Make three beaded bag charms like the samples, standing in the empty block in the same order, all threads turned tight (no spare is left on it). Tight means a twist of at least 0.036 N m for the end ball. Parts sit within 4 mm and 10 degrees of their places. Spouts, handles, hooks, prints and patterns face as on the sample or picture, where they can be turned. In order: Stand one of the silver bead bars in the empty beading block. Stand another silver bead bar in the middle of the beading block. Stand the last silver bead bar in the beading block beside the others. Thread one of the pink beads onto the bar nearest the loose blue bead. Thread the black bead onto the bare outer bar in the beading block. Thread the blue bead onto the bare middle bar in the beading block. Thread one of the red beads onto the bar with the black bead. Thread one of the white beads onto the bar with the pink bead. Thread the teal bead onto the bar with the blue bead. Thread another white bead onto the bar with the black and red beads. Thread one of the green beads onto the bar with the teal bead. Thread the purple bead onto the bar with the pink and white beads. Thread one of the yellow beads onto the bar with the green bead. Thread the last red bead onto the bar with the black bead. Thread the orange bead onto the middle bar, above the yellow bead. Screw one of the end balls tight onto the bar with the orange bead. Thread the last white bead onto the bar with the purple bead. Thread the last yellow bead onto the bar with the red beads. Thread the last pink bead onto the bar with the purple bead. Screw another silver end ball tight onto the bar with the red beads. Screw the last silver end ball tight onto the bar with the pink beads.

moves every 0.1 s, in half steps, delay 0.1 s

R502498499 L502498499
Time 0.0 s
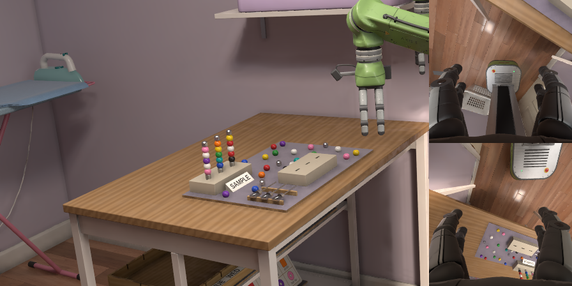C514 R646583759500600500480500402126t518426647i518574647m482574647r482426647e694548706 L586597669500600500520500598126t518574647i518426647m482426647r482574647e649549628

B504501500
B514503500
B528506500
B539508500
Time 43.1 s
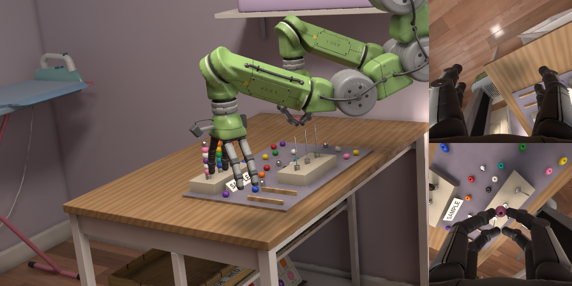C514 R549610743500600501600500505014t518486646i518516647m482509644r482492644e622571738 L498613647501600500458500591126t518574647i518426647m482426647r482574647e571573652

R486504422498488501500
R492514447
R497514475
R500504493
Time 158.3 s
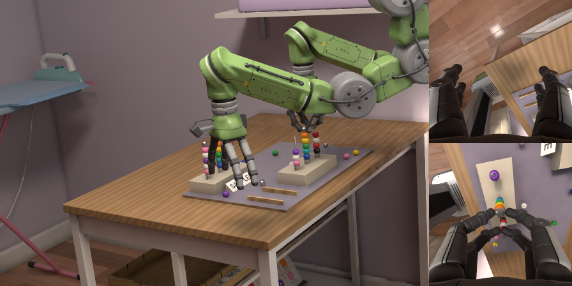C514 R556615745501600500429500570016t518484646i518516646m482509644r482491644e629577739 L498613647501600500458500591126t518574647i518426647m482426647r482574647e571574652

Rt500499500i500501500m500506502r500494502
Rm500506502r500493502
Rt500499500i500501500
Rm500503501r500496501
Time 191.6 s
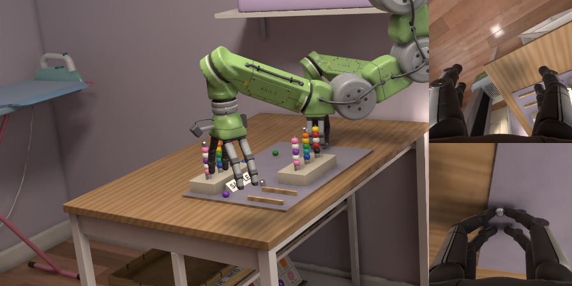C514 R571647805500600500463500407013t518485646i518514646m482512646r482488646e630583755 L498613647501600500458500591126t518574647i518426647m482426647r482574647e571575652

Rt500503499i500494498m500499500r500501500
Rt500506497i500490496m500493497r500507497
hold
Rt500508497i500490496m500494497r500506497
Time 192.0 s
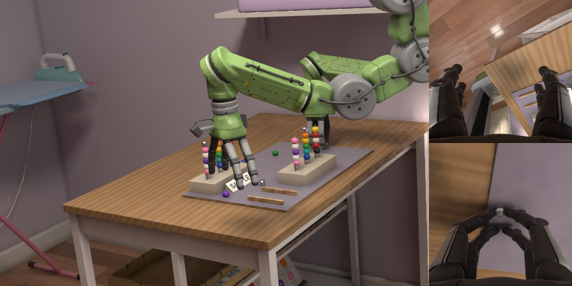C514 R571647805500600500463500407012t518486646i518513646m482509645r482491645e630583755 L498613647501600500458500591126t518574647i518426647m482426647r482574647e571575652

Rt500507498r500504499
Rm500496499
hold
R502498499
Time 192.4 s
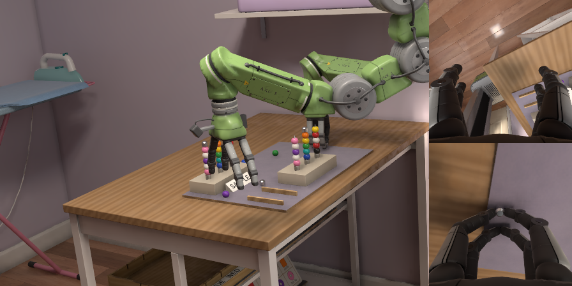C514 R571647805500600500463500407011t518486646i518513646m482506644r482493644e630583755 L498613647501600500458500591126t518574647i518426647m482426647r482574647e571575652

R503480493500494500500
R502458486500484500500
R499440471500460500500
R497434458500434500500
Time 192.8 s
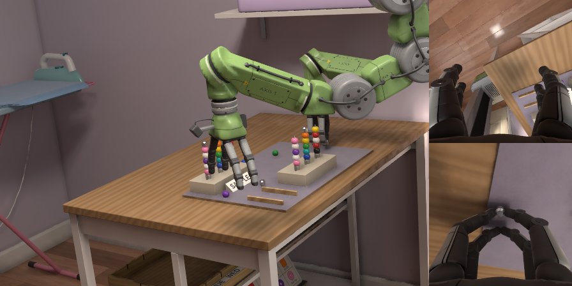C514 R571643804500600500468500405011t518486647i518513646m482506644r482493644e631582754 L498613647501600500458500591126t518574647i518426647m482426647r482574647e571575652

R496440454500418500500
R496452456500412500500
R497460458499410498500
R497464458499410498500
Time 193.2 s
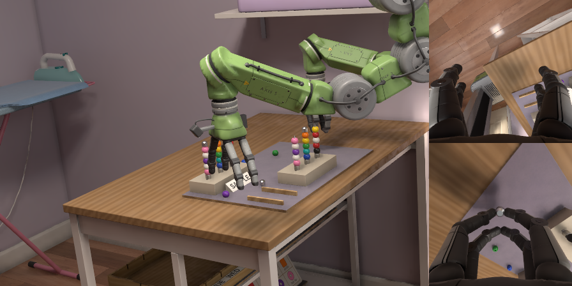C514 R570631795500600501521501402011t518486647i518513646m482506644r482493644e633577750 L498613647501600500458500591126t518574647i518426647m482426647r482574647e571575652

R497464458497410500500
R499466457498410501500
R497466455500410500500
R496468454500410500500
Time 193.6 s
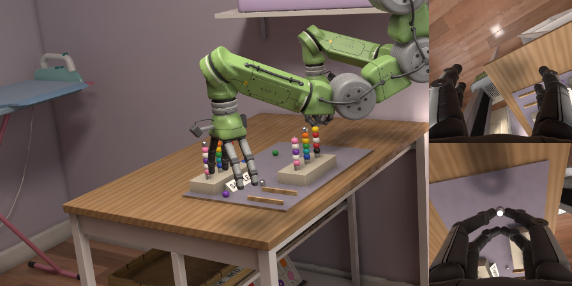C514 R569623786500600500576500436011t518486647i518513646m482506644r482493644e635572747 L498613647501600500458500591126t518574647i518426647m482426647r482574647e571575652

R496470454499410498500e505490489
R498472452499410498500e503500490
R498472452498410501500e503502490
R498472452498410501500e503498490
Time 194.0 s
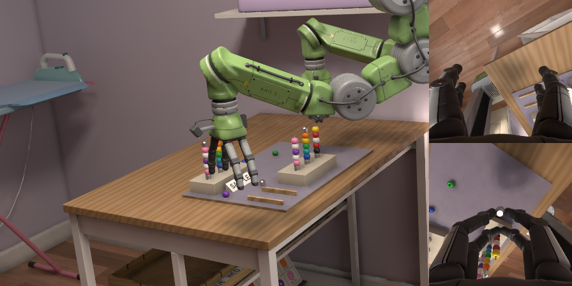C514 R568617776500600500600500496011t518486647i518513646m482506644r482493644e637570744 L498613647501600500458500591126t518574647i518426647m482426647r482574647e571575652

R497474451500410500500e500502490 Le500498500
R496474446500410500500e499498491
R496474436499414498500e502496489
R495476427499424498500e501494487
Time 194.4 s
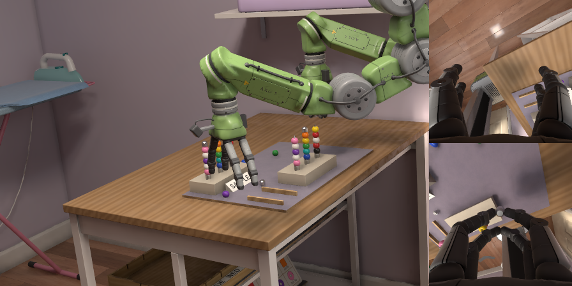C514 R567612765500600500582500557011t518486647i518513646m482506644r482493644e638570742 L498613647501600500458500591126t518574647i518426647m482426647r482574647e571575652

R496492436498450501500
R499508454498474501500
R501512477
hold
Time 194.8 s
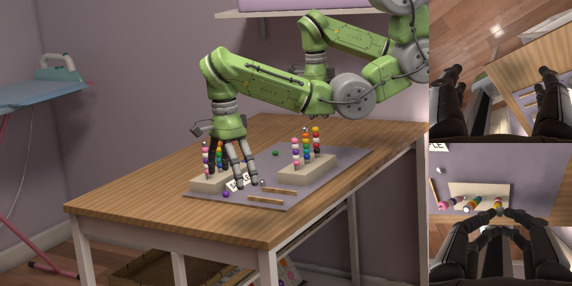C514 R566610752500600500554500584011t518486647i518513646m482506644r482493644e639570739 L498613647501600500458500591126t518574647i518426647m482426647r482574647e571575652

hold
R503498500t500507497i501491497
R503500500
R506508501
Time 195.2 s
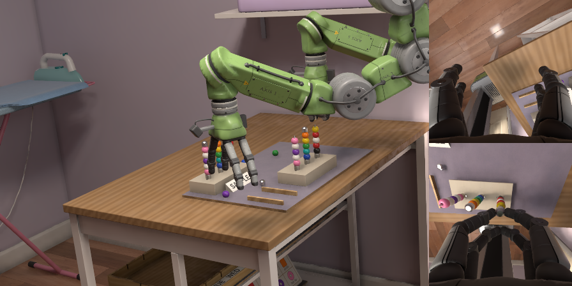C514 R566610752500600500553500585011t518486647i518513646m482506644r482493644e638570739 L498613647501600500458500591126t518574647i518426647m482426647r482574647e571575652

R507518503
R507522503i501490496
R502518503
R501510502i501490496
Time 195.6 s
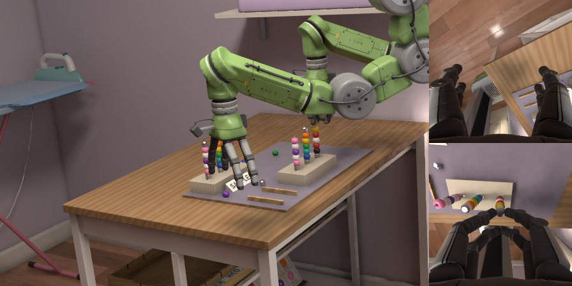C514 R566613752500600500553500585011t518487646i518514646m482506644r482493644e639572739 L498613647501600500458500591126t518574647i518426647m482426647r482574647e571575652

R503504500i501490496
Ri501490497
Ri501490497
R502500499500504500500i501490497
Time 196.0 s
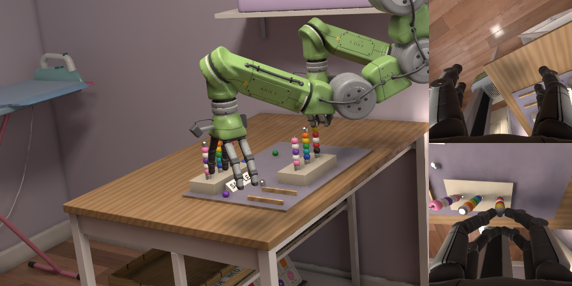C514 R566615752500600500553500585011t518487646i518513646m482506644r482493644e640573739 L498613647501600500458500591126t518574647i518426647m482426647r482574647e571575652

R498500497500530500500i501490496
R494500492500562500500i501490496
R490500490500590500500i501490496e490502500
R489500491500606500500i501490496e488498501
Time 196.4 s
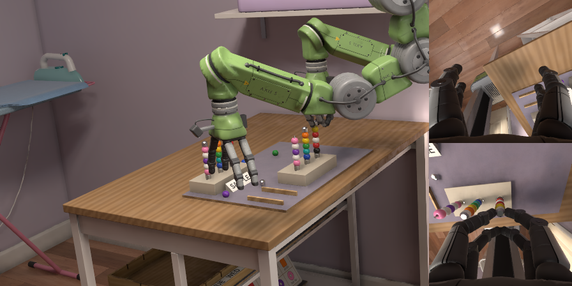C514 R566615751500600500570500571011t518487646i518513646m482506644r482493644e638575739 L498613647501600500458500591126t518574647i518426647m482426647r482574647e571575652

R487500492500612500500i501490496e486498500
R485500496500614500500i501490496e484500502
R484500502500614500500i501491497e482498503
R485500503498614501500i502491497e482500503
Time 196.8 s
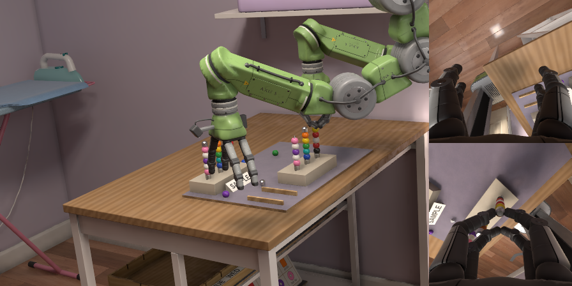C514 R562615750500600500600500500011t518486646i518513646m482506644r482493644e635574739 L498613647501600500458500591126t518574647i518426647m482426647r482574647e571575652

R487500507498614501500i502491497e484502504
R488498511500614500500i502490496e484502504
R490500514500612500500i502490496e484504504 Le500498500
R492500516500612500500i502490496e486500505
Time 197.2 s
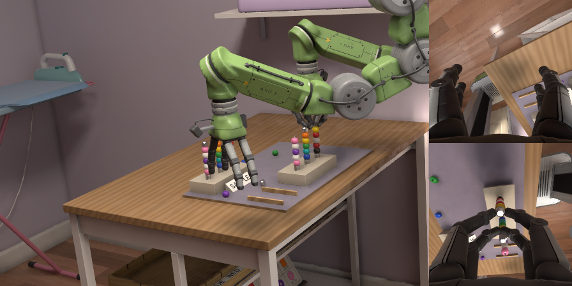C514 R559615751500600500568500426011t518486646i518513646m482506644r482493644e632574740 L498613647501600500458500591126t518574647i518426647m482426647r482574647e571575652

R497500517500614500500i502490497e492498506
R501498519500614500500i502491497e493504505 Le500498500
R504500519500614500500i502491497e498504504
R506500518500614500500i502490496e501500504
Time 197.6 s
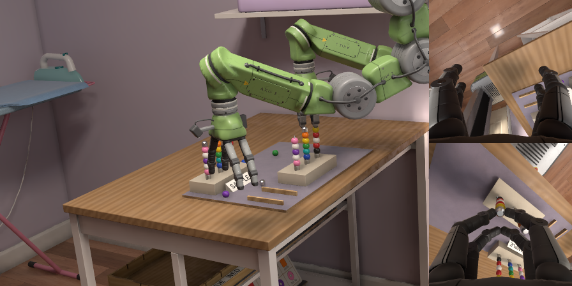C514 R558615754500600500492500400011t518486646i518513647m482506644r482493644e630574741 L498613647501600500458500591126t518574647i518426647m482426647r482574647e571575652

R510498515500614500500i502490496e505498504
R515500514500614500500i502490496e508502501
R517500513500612500500i502490496e513500501
R519500509500612500500i502490496e513500501
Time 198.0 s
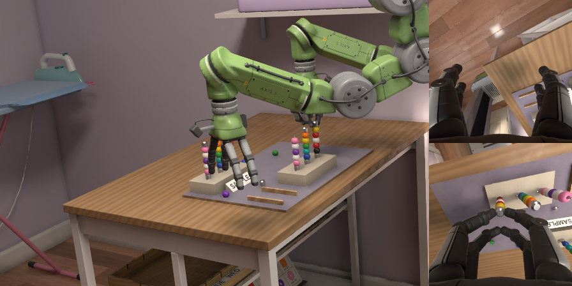C514 R559615758500600499421500438011t518486646i518513646m482506644r482493644e631574742 L498613647501600500458500591126t518574647i518426647m482426647r482574647e571574652

R521498505500612500500i502490496e515500497
R521498502500614500500i502490496e515498497 Le496506501
R520500498502614499500i502490496e515498497
R518500494502610499500i502490496e512504496
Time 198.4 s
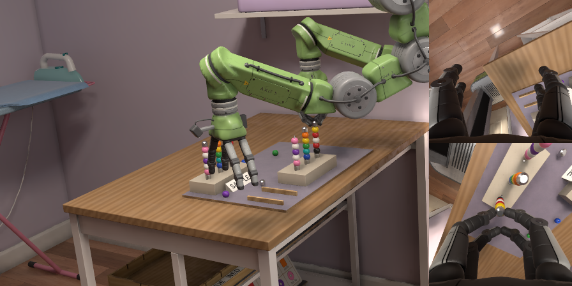C514 R563615759500600499401500515011t518486646i518513646m482506644r482493644e635574741 L498613647501600500458500591126t518574647i518426647m482426647r482574647e571575652

R516498491500600500500i502491496
R511500492500584500500t500505498i501493498m500497499r500503499
R507500495500550500500t500502499i501497499m500499499r500501499
Rt500499500i500501500m500501500r500499500
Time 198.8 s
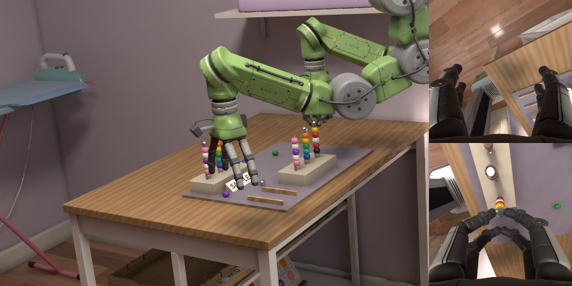C514 R566615757500600500436500577011t518486646i518513646m482506644r482493644e637576740 L498613647501600500458500591126t518574647i518426647m482426647r482574647e571575652

Rt500499500i500501500
R503500500t500498500i500502500m500502500r500498500
Rt500498500i500502500m500503500r500497500
Rt500497500i500503500m500504500r500496500
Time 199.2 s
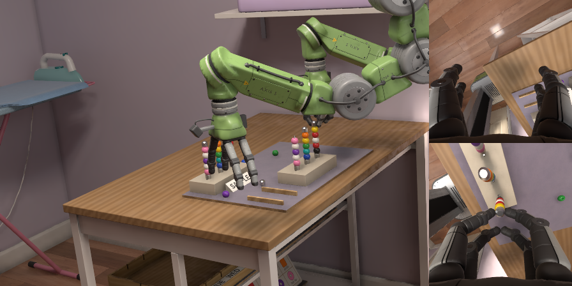C514 R566615757500600500442500582015t518484646i518515647m482508644r482492644e637577740 L498613647501600500458500591126t518574647i518426647m482426647r482574647e571575652

Rm500506501r500494501
Rt500499500m500507501r500493501
Rm500506502r500494502
Rm500505501
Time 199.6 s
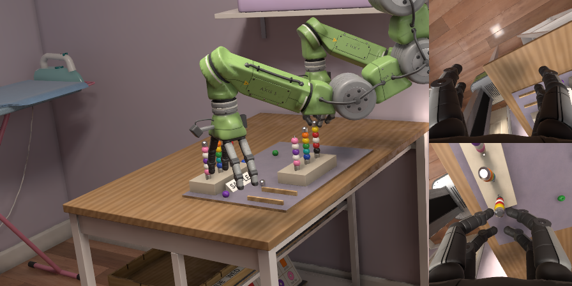C514 R566615757500600500442500581020t518482646i518518647m482514645r482485645e637577740 L498613647501600500458500591126t518574647i518426647m482426647r482574647e571575652

Rm500503501r500497501
hold
hold
R498496501500466500500
R493494505500432500500
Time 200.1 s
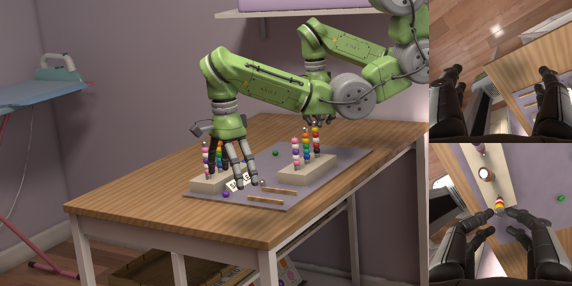C514 R566615757500600500442500581020t518482646i518518647m482518646r482482647e637577740 L498613647501600500458500591126t518574647i518426647m482426647r482574647e571575652

R489494505500404500500
R487494507498390501500
R485494506498384501500e490472503
R484496502501384502500
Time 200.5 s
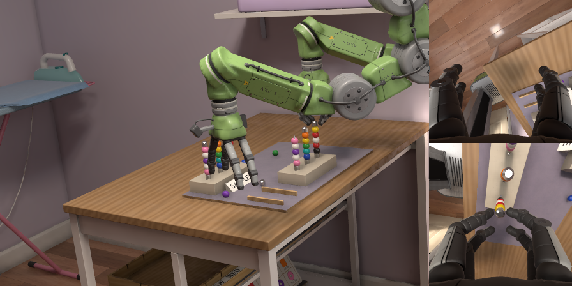C514 R563614758500600500405501531020t518482646i518518647m482518646r482481647e635573741 L498613647501600500458500591126t518574647i518426647m482426647r482574647e571575652

R483498497501384502500
R487500492500382500500e488492501
R487498489500382500500e488498501
R491500487500384500500e492502499
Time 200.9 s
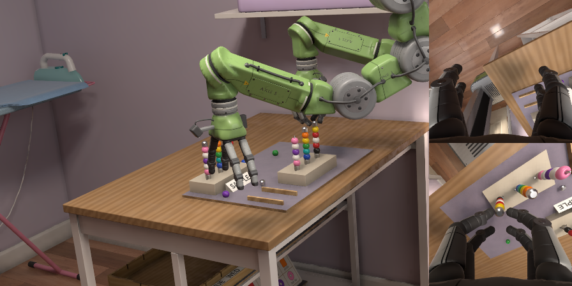C514 R560614758500600500414500449020t518482646i518518647m482518646r482481647e633569741 L498613647501600500458500591126t518574647i518426647m482426647r482574647e571575652

R492498486500384503500e493502497
R496498484498382501500e498500497
R502498482500382500500e499500496
R504498482501382502500e504502495
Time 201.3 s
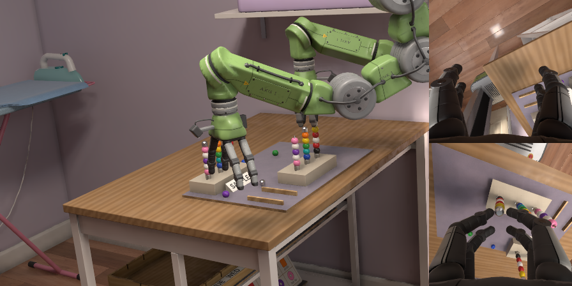C514 R557614755500600500481500402020t518482646i518518647m482518646r482481647e631569741 L498613647501600500458500591126t518574647i518426647m482426647r482574647e571575652

R508500484501384502500e508502494
R511498485500384500500e509502496
R515498487500382500500e509502496
R517500490500382500500e512504496
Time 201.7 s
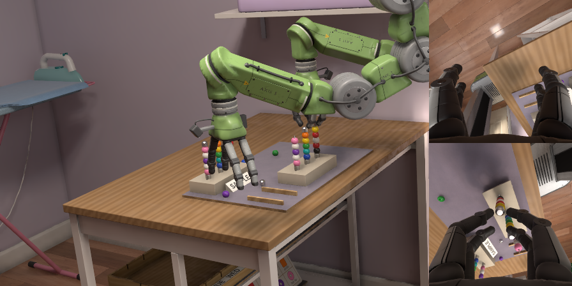C514 R558614751500600500561500421020t518482646i518518647m482518646r482481647e633569740 L498613647501600500458500591126t518574647i518426647m482426647r482574647e571575652

R518498494500384500500e513504498
R519500496500384500500e513506498
R520498500500382500500e516504498
R521500505500382500500e514502500
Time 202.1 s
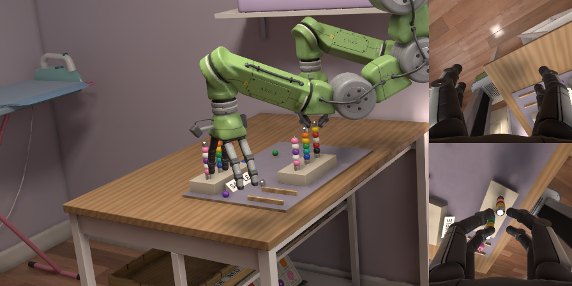C514 R561614750500600500599500483020t518482646i518518647m482518646r482481647e636570739 L498613647501600500458500591126t518574647i518426647m482426647r482574647e571575652

R519500509500382500500e513502501
R517504510500386500500e512504499
R513504511500396500500e508502501
R510506510500414500500t500502500i500497500m500498500r500503500e506502501
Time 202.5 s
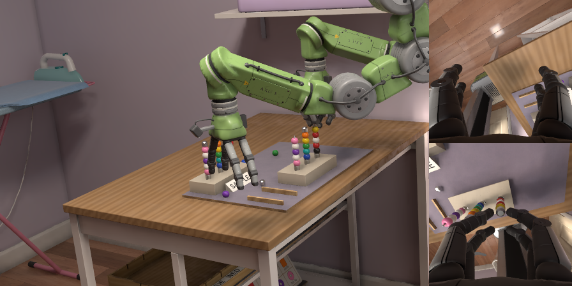C514 R565614751500600500571500571020t518482646i518518647m482518646r482481647e639571739 L498613647501600500458500591126t518574647i518426647m482426647r482574647e571575652

R506504508500448500500i500497499m500497499r500503499e503502500
Rt500505498i500492497m500492497r500508497e500502500
Rt500501500i500499500m500500501r500501500
Rt500503499i500496499m500497499r500504499
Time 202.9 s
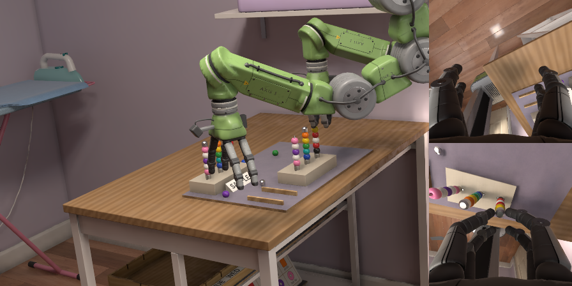C514 R566615752500600500536500593014t518484646i518515646m482515645r482485646e640571739 L498613647501600500458500591126t518574647i518426647m482426647r482574647e571575652

Rt500506498i500492497m500494498r500507498
Ri500491497
Ri500491497m500494498r500506498
Rt500506498
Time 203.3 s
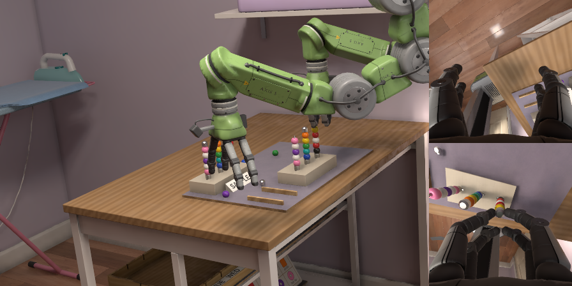C514 R566615752500600500536500593012t518485646i518513645m482509643r482492643e640571739 L498613647501600500458500591126t518574647i518426647m482426647r482574647e571575652

hold
Rm500498500
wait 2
R501498494500534500500
R497498490500570500500
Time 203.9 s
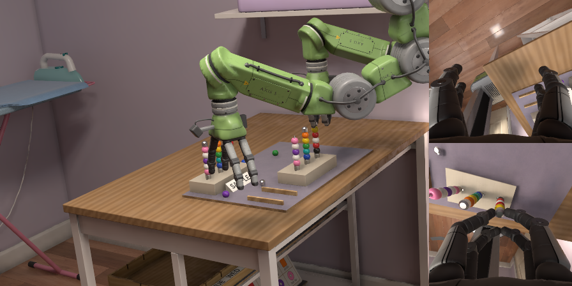C514 R566615752500600500537500593011t518486646i518513646m482507644r482493643e640571739 L498613647501600500458500591126t518574647i518426647m482426647r482574647e571575652

R492498486500596500500
R489500488500608500500e486512500
R486500490500614500500e486504500
R484498492498616501500e486500500
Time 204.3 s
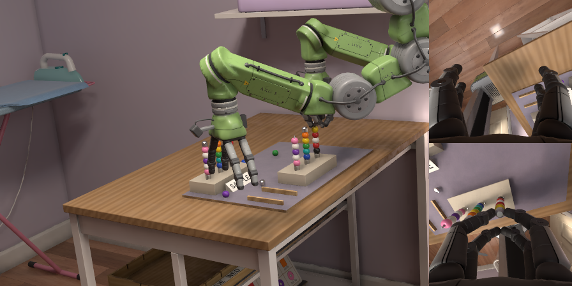C514 R564615750500600500584500554011t518486646i518513646m482507644r482493643e638574739 L498613647501600500458500591126t518574647i518426647m482426647r482574647e571575652

R485498496498618501500e484504502 Le500498500
R484500502500618500500e481502501
R485498506500618500500e480500502
R486498508500616500500
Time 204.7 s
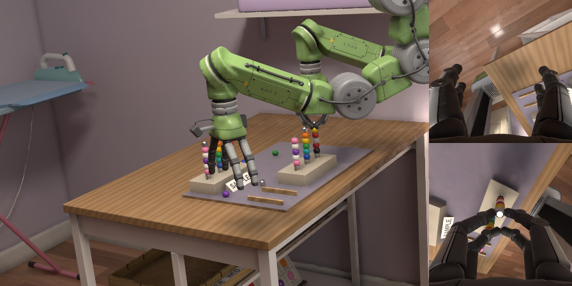C514 R561615749500600500596500472011t518486646i518513646m482507644r482493643e634574739 L498613647501600500458500591126t518574647i518426647m482426647r482574647e571575652

R487500512500616500500e484502504
R489498515500618500500e486498505
R496498518500618500500e491496504
R498500518500618500500e493502505
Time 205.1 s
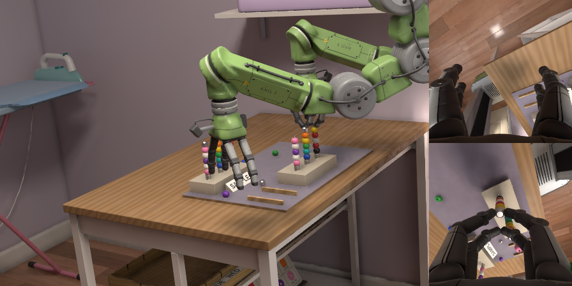C514 R557615751500600500543500409011t518486646i518513646m482507644r482493643e631574740 L498613647501600500458500591126t518574647i518426647m482426647r482574647e571575652

R501498519500616500500e496500505
R505500521500616500500e499500506
R510500520500618500500e503500505
R513500515500618500500e507502503
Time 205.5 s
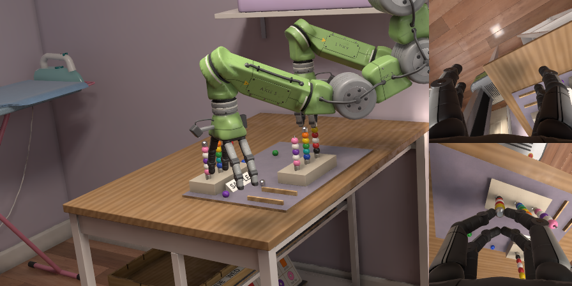C514 R557615755500600500460500408011t518486646i518513646m482507644r482493643e630575741 L498613647501600500458500591126t518574647i518426647m482426647r482574647e571575652

R517498513500618500500e510502500
R520498510500618500500e513500501
R522500506500616500500e516498498
R521500502500616500500e516500498
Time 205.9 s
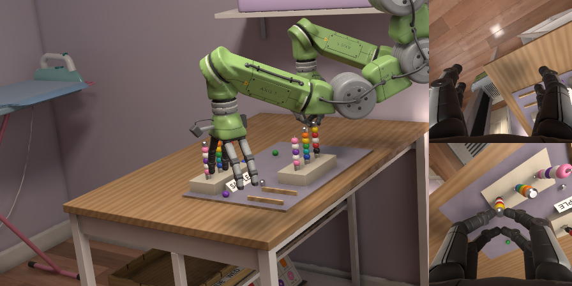C514 R560615758500600500405500470011t518486646i518513646m482507644r482493643e632575741 L498613647501600500458500591126t518574647i518426647m482426647r482574647e571575652

R520500498500618500500e516502496
R519500496500616500500e515504497
R517500493500602500500
R514500492500584500500t500504499i500493498
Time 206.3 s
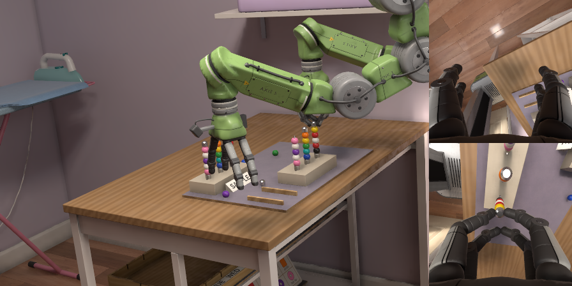C514 R564615758500600500414500552011t518486646i518513646m482507644r482493643e636575741 L498613647501600500458500591126t518574647i518426647m482426647r482574647e571575652

R508500494500552500500t500501500i500498500m500499500r500501500
Rt500499500i500501500m500501500r500499500
Rt500499500i500501500m500502500r500498500
Rt500498500i500502500m500503500r500498500
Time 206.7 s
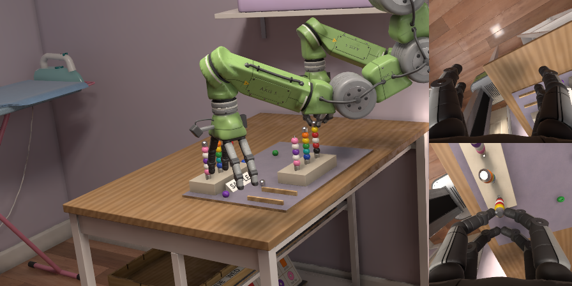C514 R565615757500600500442500581013t518485646i518514646m482507644r482493644e637577740 L498613647501600500458500591126t518574647i518426647m482426647r482574647e571575652

Ri500502500r500498500
Rr500498500
Ri500502500m500505501r500495501
Rt500499500m500506502r500494502
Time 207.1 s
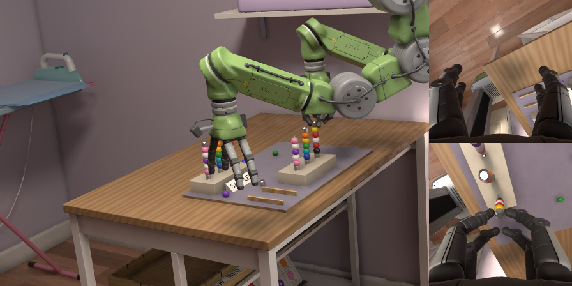C514 R565615757500600500441500581017t518483646i518516646m482510644r482490644e637577740 L498613647501600500458500591126t518574647i518426647m482426647r482574647e571575652

Ri500502500m500507502r500494502
Rr500495502
Rm500503501
hold
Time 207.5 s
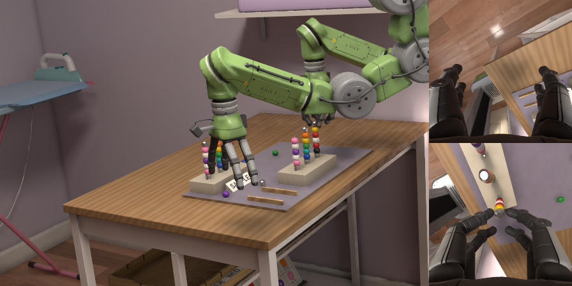C514 R565615757500600500441500581020t518482646i518518646m482516646r482484646e637577740 L498613647501600500458500591126t518574647i518426647m482426647r482574647e571575652

R503498500500494500500
R500496503500468500500r500499500
R496496505500436500500m500501500
R493494507500408500500
